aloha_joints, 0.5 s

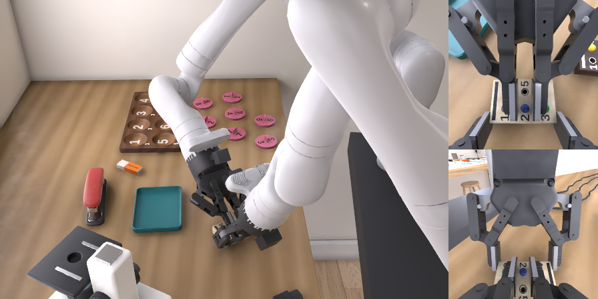R joints 11 60 -4 84 -53 78 144, 432 19 39, -53 71 -47, 81 59 0, 15. L joints 8 35 -31 132 -29 -12 53, 413 48 21, 30 -40 -87, -80 -59 0, 74. Camera 352 754 733, 11 -81 -58, -99 -13 -1
[0.136, 0.607, -0.548, 2.299, -0.504, -0.216, 0.932, 0.87, 0.193, 1.047, -0.075, 1.462, -0.924, 1.358, 2.521, 0.17]

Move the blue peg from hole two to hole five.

[0.140, 0.618, -0.541, 2.297, -0.505, -0.216, 0.933, 0.76, 0.192, 1.048, -0.075, 1.463, -0.924, 1.356, 2.525, 0.00]
